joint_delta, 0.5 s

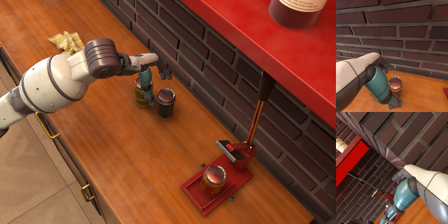R joints 44 31 9 143 34 -62 97, 655 -231 256, 62 78 -10, 79 -61 6, 119, tips 21 -14 152, 30 130 154, 6 130 155. L joints 95 36 -36 86 41 -83 66, 958 267 162, 22 -39 -89, -86 -51 1, 99, tips 21 2 153, 30 -117 154, 6 -118 155. Torso joints 361. Camera 554 -223 954, 38 42 -82, 79 -61 6

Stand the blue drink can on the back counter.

R502501500500500498501500 L503515500480518519476501t500500500i500500500m500500500 T499
